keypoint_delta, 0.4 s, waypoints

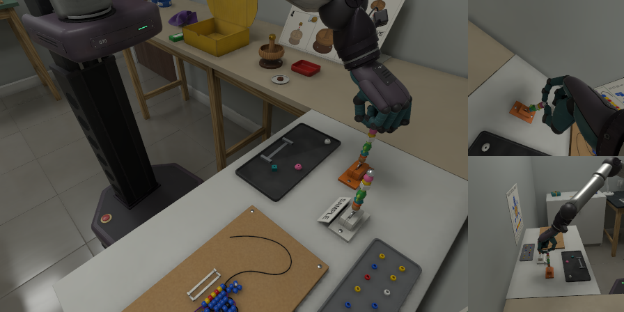R 263 341 431, 0 100 0, 68 0 -74, 0, tips 11 36 107, 25 54 108, 6 44 70, -10 41 62, -21 40 56. Camera 477, -3 68 73, 100 4 0

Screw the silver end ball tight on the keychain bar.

R501500500t508505496i497495497m500500500r500500499l500500500
